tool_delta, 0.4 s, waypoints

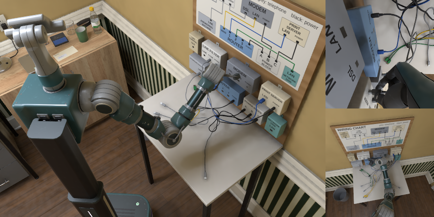R 175 992 1093, 13 10 99, -13 99 -9, 0, tips 12 40 123, 16 58 126, 7 45 63, -10 43 56, -22 42 51. Base. Camera 1248, -6 76 65, 100 8 0

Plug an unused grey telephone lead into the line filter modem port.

R503496503501500500500t508530485i507466482m500500500r500501500l501500501 B500500500
